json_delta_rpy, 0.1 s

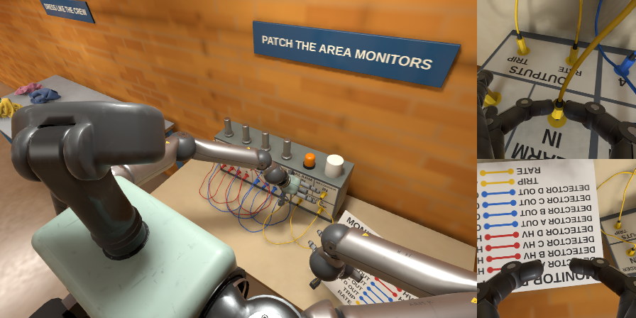R 460 -262 264, 57 -10 -82, 25 97 6, 26, tips 0 -23 129, 23 103 128, 0 21 131, -23 103 129. L 714 8 172, 53 -22 -82, 6 97 -22, 8, tips 0 16 129, 23 -77 145, 0 -10 131, -23 -78 145. Base. Camera 5 -287 1071, 56 48 -68, 59 -80 -9

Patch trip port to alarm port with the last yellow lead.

{"right": {"grip": 0.21}, "left": {"grip": 0.00}}
